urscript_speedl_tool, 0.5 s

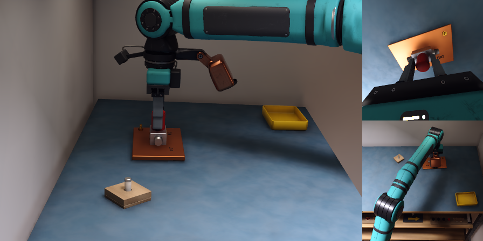R -34 416 1247, 0 100 0, 2 0 100, 40. Camera 1278, 1 32 95, 100 -4 0

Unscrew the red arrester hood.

speedl(in_tool([0.000, 0.000, -0.001, 0.00, 0.00, -0.06]), a=5)
rq_move(255)
